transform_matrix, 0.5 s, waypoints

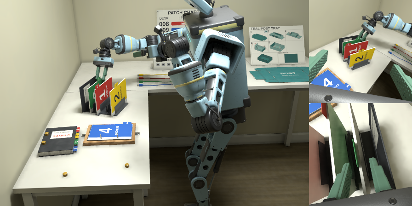R 603 -151 1009, 20 55 -81, 94 -34 0, 32. L 322 286 1284, 54 -78 -32, -83 -55 -5, 110. Base. Camera 317 1637 1692, -1 -90 -43, -100 3 -2
right matrix: 0.274 0.941 0.199 0.603 0.764 -0.339 0.548 -0.151 0.584 0.002 -0.812 1.009; gripper: 0.032
left matrix: 0.139 -0.831 0.538 0.322 -0.295 -0.553 -0.779 0.286 0.945 -0.051 -0.322 1.284; gripper: 0.110
base: 0.000 0.000 0.000

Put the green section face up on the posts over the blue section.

right matrix: 0.274 0.941 0.200 0.603 0.765 -0.339 0.548 -0.150 0.583 0.002 -0.812 0.987
left matrix: 0.138 -0.831 0.538 0.322 -0.295 -0.553 -0.779 0.287 0.945 -0.051 -0.322 1.284
